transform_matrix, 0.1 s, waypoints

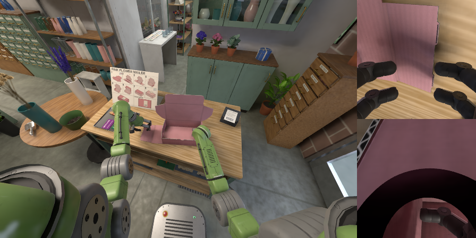R 601 -108 14, 59 -12 -80, 7 99 -10, 6, tips 19 -11 128, 18 10 124, -18 11 127, -18 -10 130. L 579 290 50, 21 -24 -95, 3 97 -24, 42, tips 19 28 130, 18 -31 130, -18 -30 131, -18 30 130. Base. Camera 107 9 729, 65 6 -76, 9 -100 0
right matrix: -0.806 0.070 0.588 0.601 -0.001 0.993 -0.119 -0.108 -0.592 -0.097 -0.800 0.014; gripper: 0.006; thumb: 0.019 -0.011 0.128; index: 0.018 0.010 0.124; middle: -0.018 0.011 0.127; ring: -0.018 -0.010 0.130
left matrix: -0.978 0.032 0.205 0.579 -0.018 0.971 -0.239 0.290 -0.207 -0.237 -0.949 0.050; gripper: 0.042; thumb: 0.019 0.028 0.130; index: 0.018 -0.031 0.130; middle: -0.018 -0.030 0.131; ring: -0.018 0.030 0.130
base: 0.000 0.000 0.000

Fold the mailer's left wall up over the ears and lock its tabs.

right matrix: -0.809 0.069 0.584 0.599 0.003 0.994 -0.112 -0.108 -0.588 -0.088 -0.804 0.004; gripper: 0.000; thumb: 0.019 0.000 0.120; index: 0.018 -0.001 0.118; middle: -0.018 -0.009 0.115; ring: -0.018 0.015 0.111
left matrix: -0.978 0.058 0.202 0.578 0.008 0.970 -0.243 0.291 -0.210 -0.236 -0.949 0.030; gripper: 0.045; thumb: 0.018 0.030 0.131
base: 0.000 0.000 0.001
